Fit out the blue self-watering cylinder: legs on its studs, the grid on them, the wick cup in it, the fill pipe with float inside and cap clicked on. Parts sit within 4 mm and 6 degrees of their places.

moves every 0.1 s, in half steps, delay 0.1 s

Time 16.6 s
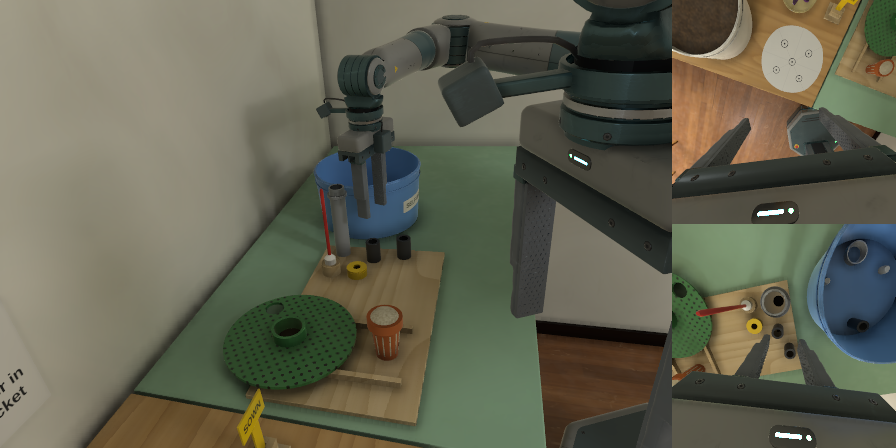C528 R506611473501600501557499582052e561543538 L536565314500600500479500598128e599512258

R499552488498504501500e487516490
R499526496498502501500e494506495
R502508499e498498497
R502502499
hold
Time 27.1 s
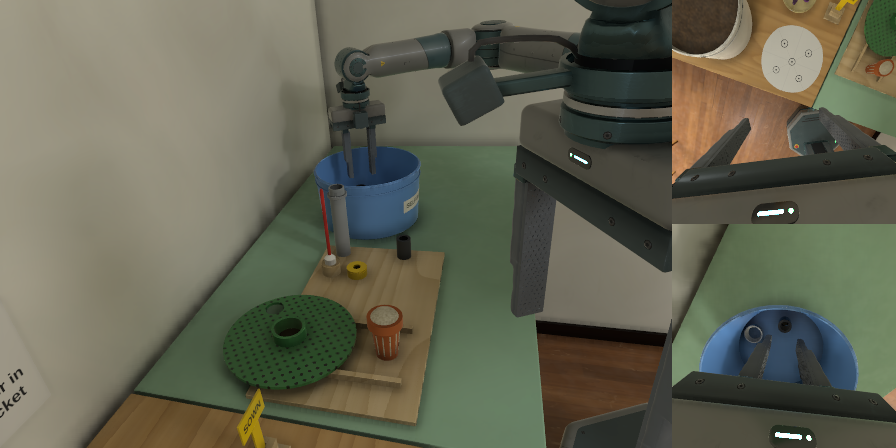C528 R502618537500600500598500521046e587550555 L536565314500600500479500598128e599512258

R541430368502542499500
R541438363499542498500e469476483
R543448359499542498500
R544458356499542498500
R544476353499542498500
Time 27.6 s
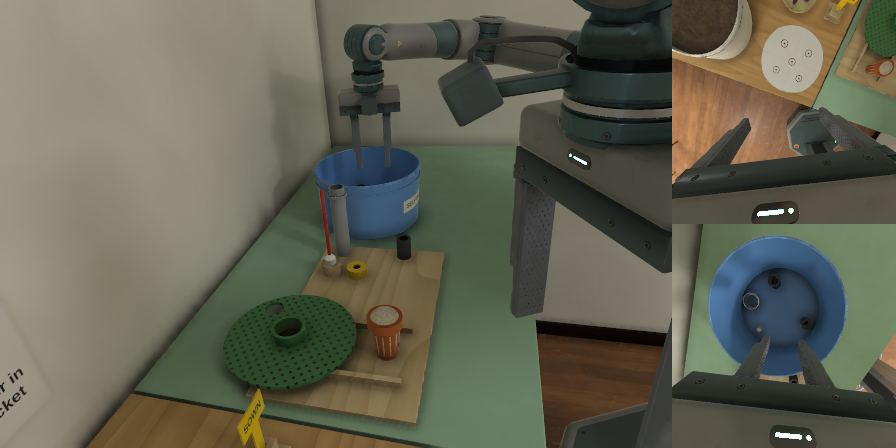C528 R510602510500600501600501491052e583547553 L536565314500600500479500598128e599512258

R544496353499542498500
R542528360497542500500
R537558371497540500500
R532590393497540500500e445514464
R524608416497538500500e452522466
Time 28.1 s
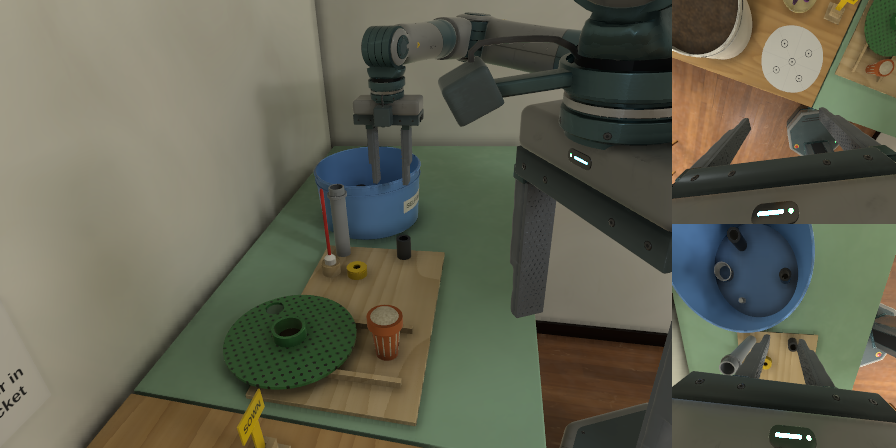C528 R517602485500600501594501465052e573544547 L536565314500600500479500598128e599512258

R518602444497530500500e467520477
R515584466e478524484
R508552481498508501500e488514491
Re494508495
hold
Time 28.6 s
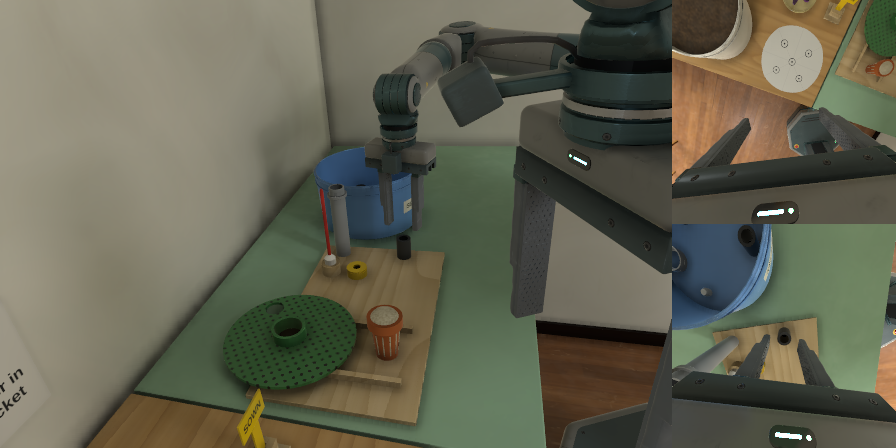C528 R521620471500600500584500446052e566548543 L536565314500600500479500598128e599511258

R502500499
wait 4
R501500502
hold
hold
hold
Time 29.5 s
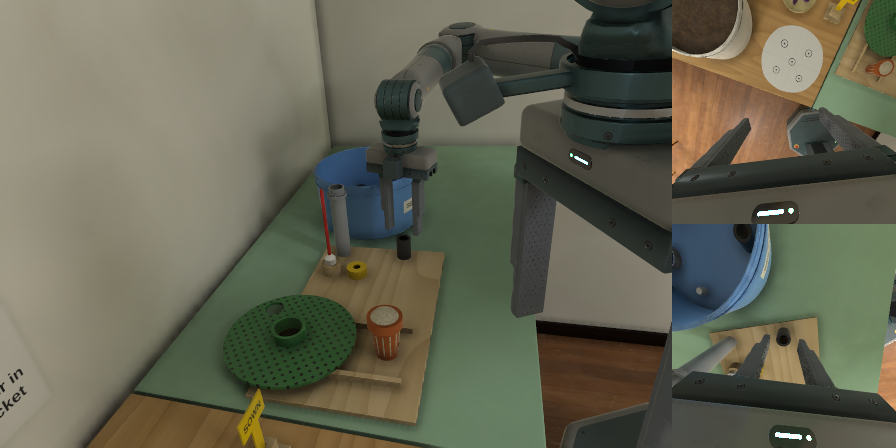C528 R521623470500600500584500446052e566549543 L536565314500600500479500598128e599512258

R500522500
R499546498
R499564498
R500564500
R502544499500500500500
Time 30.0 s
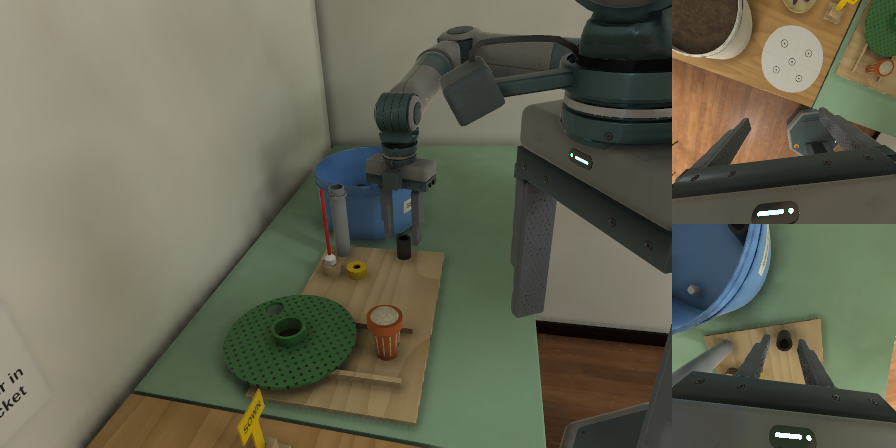C528 R521629470500600500584500446052e565551542 L536565314500600500479500598128e599512258

hold
hold
R502500499500500500460
R502498499500500500460
R502498499500500500463
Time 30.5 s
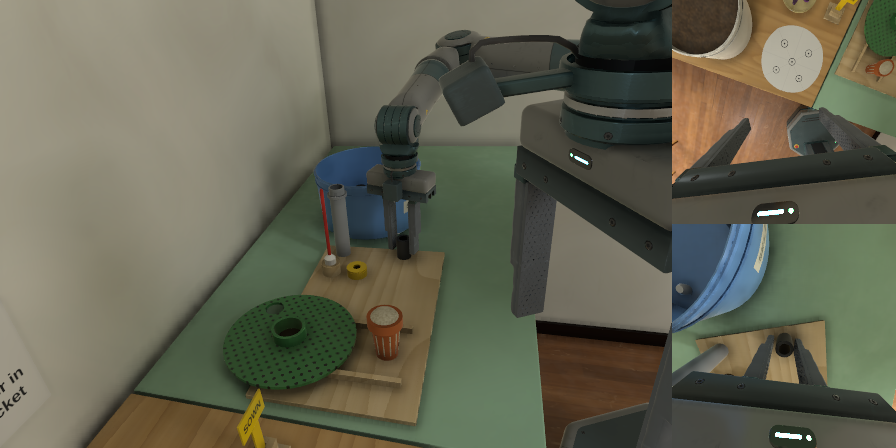C528 R521634470500600500584500446027e565553542 L536565314500600500479500598128e599512258

R503498500
R503492500
R501466502500502500500
R498432504500506500500
R490396510500510500500
R483372521500514500500e508458504
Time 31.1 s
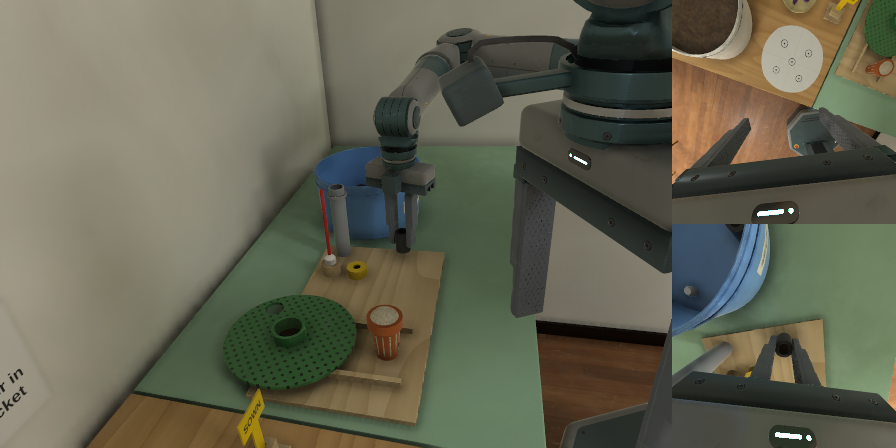C528 R520629471500600500583500444027e565552542 L536565314500600500479500598128e599512258

R471362535500516500500e511450504
R462364549500516500500
R449380569500516500500
R439396584502516499500
R429424602502518499500
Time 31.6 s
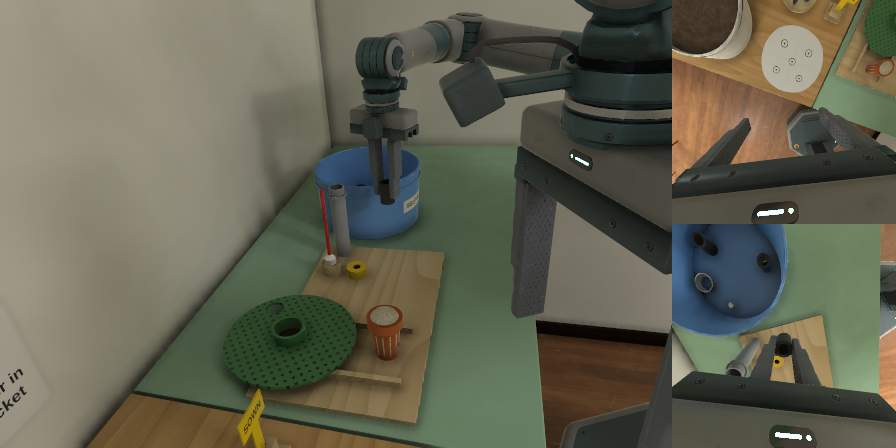C528 R514605478500600499577500437027e569543544 L536565314500600500479500598128e599512258

R422450612503518500500
R420476619501518502500
R421494618502516503500
R434504601502512503500
R448506577e490498493
